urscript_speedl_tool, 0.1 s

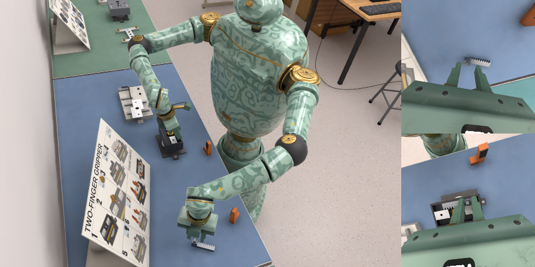R -28 945 922, 33 94 11, 33 -1 -94, 17. L 50 978 505, 0 100 -1, 97 0 -24, 32. Base. Camera 1040, 5 71 70, 100 -7 0

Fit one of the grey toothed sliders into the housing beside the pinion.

speedl(in_tool([-0.007, 0.004, 0.015, 0.00, 0.00, 0.00]), a=5) # right
rq_move(255) # right
speedl(in_tool([0.000, 0.000, 0.000, 0.00, 0.00, 0.00]), a=5) # left
rq_move(181) # left
set_base([0.000, 0.000, 0.00])
